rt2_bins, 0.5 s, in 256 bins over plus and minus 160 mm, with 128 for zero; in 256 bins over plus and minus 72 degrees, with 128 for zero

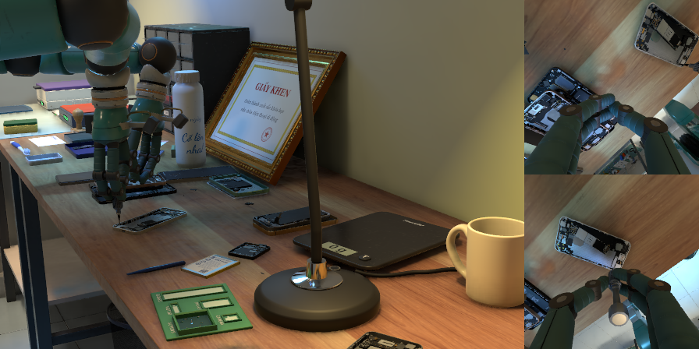R 474 -76 65, 0 0 -100, -61 -79 0, 4, tips 0 -10 144, 12 10 146, -12 11 146. L 552 70 52, -28 -13 -95, -70 -65 29, 0, tips 0 5 145, 12 -3 147, -12 -5 146. Base. Camera 172 -1256 391, 43 87 -25, 90 -45 -2

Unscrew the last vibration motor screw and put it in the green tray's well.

0 128 128 132 128 128 128 255 128 128 128 128 128 128 128 128 128 128 128 128 128 128 128 255 128 128 128 128 128 128 128 128 128 128 128 128
